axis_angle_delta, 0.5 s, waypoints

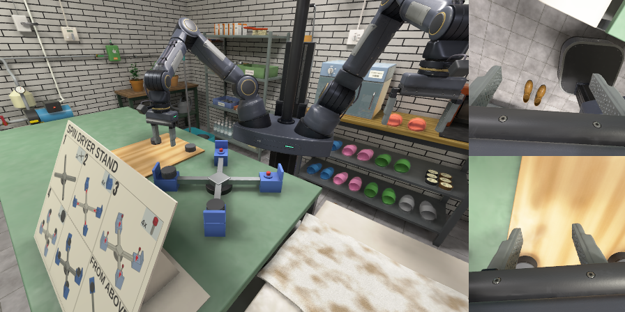R 457 -376 902, 5 1 -100, 7 -100 0, 61. L 361 383 1068, 0 0 -100, 0 -100 0, 110. Base. Camera 1032 156 1250, -81 -34 -48, -39 92 2

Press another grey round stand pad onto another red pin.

right position: -9.2 -14.1 -2.2; rotation: -0.07 1.00 0.03 3.0
left position: 0.0 0.0 0.0; rotation: -0.28 0.96 0.07 0.1
base: 0.0 0.0 0.0
